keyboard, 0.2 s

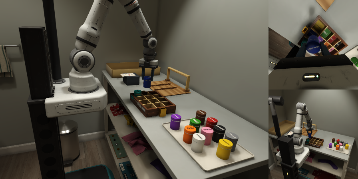R 99 339 1096, 0 100 -1, 92 0 -40, 48. Base. Camera 497, 1 36 93, 100 -4 0

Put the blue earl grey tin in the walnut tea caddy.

> a3 f10 w4 x5
